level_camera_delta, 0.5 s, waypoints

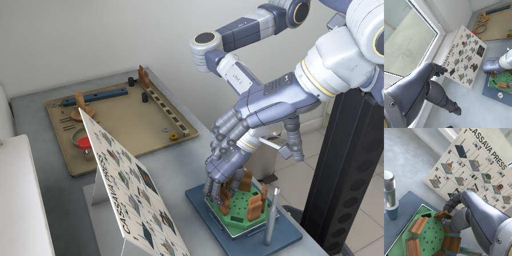R 75 620 573, 0 100 1, -87 0 -49, 22, tips 15 28 125, 24 65 125, 7 65 126, -10 41 58, -22 41 52. L 100 334 403, 0 100 0, 97 0 -22, 96, tips 15 12 123, 21 -106 124, 4 -106 125, -13 -107 122, -28 -104 102. Base. Camera 725, 0 59 81, 100 1 0

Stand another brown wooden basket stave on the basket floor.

R446448541500500500503t500499500i500502500m500501500r500499506l501498507 L500500500 B500500500
